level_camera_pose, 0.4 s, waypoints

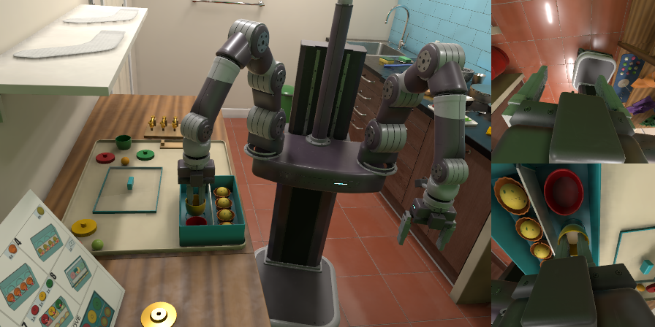R -90 622 851, 0 100 0, -99 0 -15, 19. L 526 655 779, 0 100 0, -99 0 13, 94. Base. Camera 681, 4 50 87, 100 -8 0
R478656463500600500401500485019 L631664445500600500401500513094 B500500500

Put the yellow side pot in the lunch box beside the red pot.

R478660463500600500401500485021
